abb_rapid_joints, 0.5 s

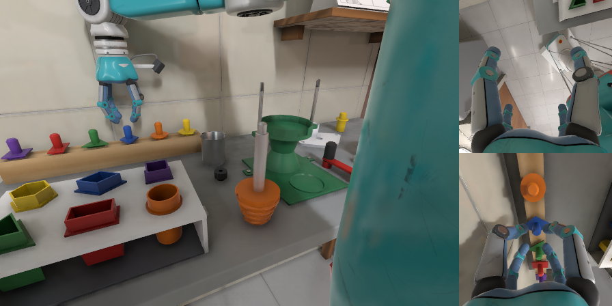R joints 80 51 -74 59 93 -85 -73, 599 -341 114, 1 1 -100, -12 99 1, 36, tips 0 -25 124, 24 0 123, 0 25 123, -25 0 123. L joints 98 50 -55 104 -70 108 -9, 395 140 329, 0 0 -100, 0 -100 0, 126, tips 0 73 123, 73 0 123, 0 -73 123, -73 0 123. Torso joints 401. Base. Head -56 25. Camera 129 -76 245, 50 -75 -43, -83 -56 0
T_ROB_R: MoveAbsJ [80.3,50.8,-74.3,58.6,92.8,-85.0,-73.3], vmax, fine, tool0;
T_ROB_R: g_MoveTo 36.2;
T_ROB_R: Set_thumb [0.0,-24.9,123.5];
T_ROB_R: Set_index [24.4,0.0,123.1];
T_ROB_R: Set_middle [0.0,24.6,123.3];
T_ROB_R: Set_ring [-24.6,0.0,123.2];
T_ROB_L: MoveAbsJ [97.7,50.0,-54.9,104.4,-70.0,108.2,-9.4], vmax, fine, tool0;
T_ROB_L: g_MoveTo 126.1;
T_ROB_L: Set_thumb [0.0,72.7,123.1];
T_ROB_L: Set_index [72.8,0.0,123.1];
T_ROB_L: Set_middle [0.0,-72.8,123.1];
T_ROB_L: Set_ring [-72.8,0.0,123.1];
Set_torso [400.7];
Set_base [0.0,0.0,0.0];
Set_head [-56.1,25.2];

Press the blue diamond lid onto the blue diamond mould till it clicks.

T_ROB_R: MoveAbsJ [76.9,48.6,-74.4,57.0,91.0,-81.5,-73.7], vmax, fine, tool0;
T_ROB_R: g_MoveTo 36.7;
T_ROB_R: Set_thumb [0.0,-25.1,123.6];
T_ROB_R: Set_index [24.4,0.0,123.4];
T_ROB_R: Set_middle [0.0,25.0,123.4];
T_ROB_R: Set_ring [-24.9,0.0,123.4];
